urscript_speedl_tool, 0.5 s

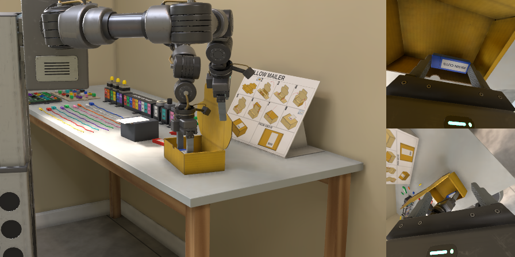R 96 359 1808, 10 90 43, -10 44 -89, 96. L -24 543 1942, 0 100 0, 34 0 -94, 83. Base. Camera 595, 0 23 97, 100 -1 0

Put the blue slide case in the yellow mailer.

speedl(in_tool([0.000, 0.000, 0.000, 0.00, 0.00, 0.00]), a=5) # right
rq_move(34) # right
speedl(in_tool([0.001, 0.000, 0.057, 0.00, -0.01, 0.00]), a=5) # left
rq_move(37) # left
set_base([0.000, 0.000, 0.000])
